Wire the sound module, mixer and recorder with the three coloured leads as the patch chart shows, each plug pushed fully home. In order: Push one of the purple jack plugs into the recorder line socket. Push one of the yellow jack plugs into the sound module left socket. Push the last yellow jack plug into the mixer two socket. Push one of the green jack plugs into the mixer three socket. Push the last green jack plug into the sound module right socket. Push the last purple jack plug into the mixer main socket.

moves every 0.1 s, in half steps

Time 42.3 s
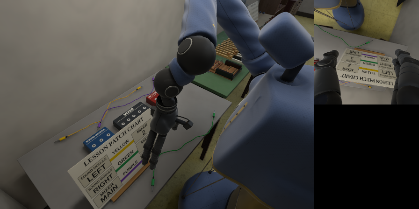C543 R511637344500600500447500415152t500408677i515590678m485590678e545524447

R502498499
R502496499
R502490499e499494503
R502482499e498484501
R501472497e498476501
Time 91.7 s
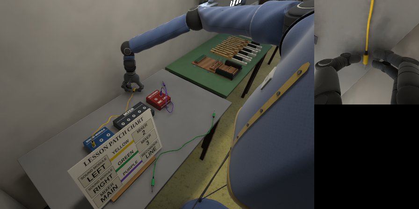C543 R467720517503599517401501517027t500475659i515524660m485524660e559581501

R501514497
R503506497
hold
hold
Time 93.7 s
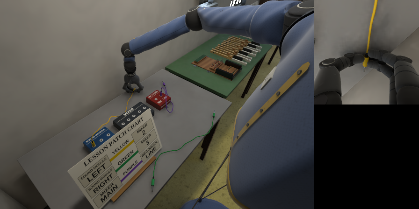C543 R467721517503598517401500517007t500483658i515512660m485513660e559581501

Rt500504498i500498499
R502496499t500505498i500497499m500495498
hold
hold
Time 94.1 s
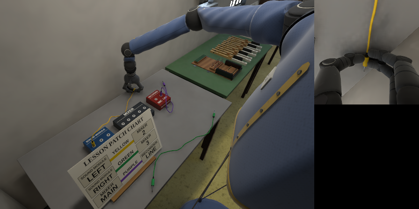C543 R467721517503598517401500517006t500484659i515512660m485513661e559581501

hold
R500476494498500501500t500507497i500495498m500493497
R499456485494500502500t500507496i500495497m500492496
R496442465481498507500t500508496i500494497
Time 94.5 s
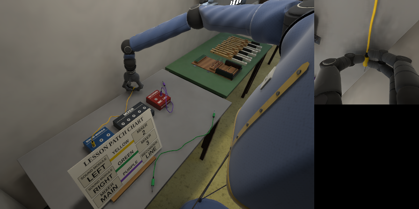C543 R466716515502599514401499517006t500484659i515512660m485513661e560579502

R497444444465498508500t500509495m500491496
R495448427453498511500i500494497e531494514
R493458415446496511500e524504508
R494458407445496511500e519514506
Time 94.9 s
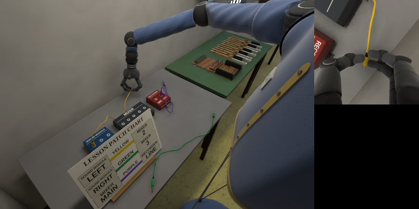C543 R465706498494598481401497515006t500484659i515511660m485513661e568577506

R496454406444496510500e520518501
R498448405443498508500e510518498
R499444403443498508500
R501446402443498508500
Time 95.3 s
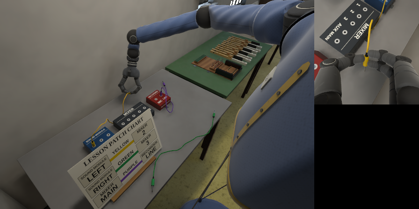C543 R464695478490583446401497515006t500484659i515511660m485513661e573580507

R500452400443496508500
R501462397443498508500
R503470395443498508500
R509478395443500506500
